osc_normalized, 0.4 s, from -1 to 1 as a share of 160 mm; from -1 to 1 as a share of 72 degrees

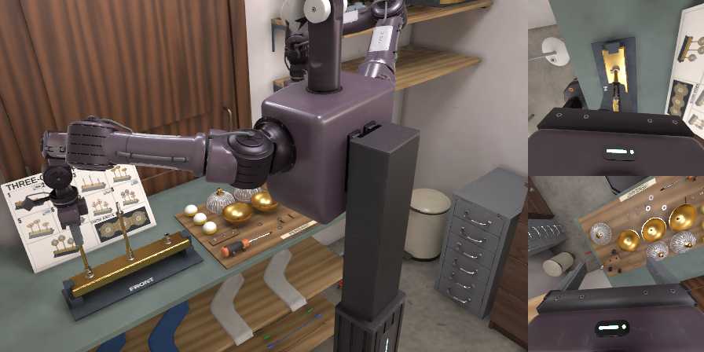R 424 -369 365, -7 -3 -100, 48 88 -6, 110. L 557 438 211, 0 -1 -100, 92 -38 0, 8. Base. Camera -507 747 933, 62 -61 -49, -72 -70 -4

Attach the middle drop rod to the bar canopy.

[-0.007, -0.005, 0.001, 0.000, 0.000, 0.000, -1.00, -0.004, -0.006, -0.074, 0.000, 0.000, 0.000, 0.99, 0.000, 0.000, 0.000]
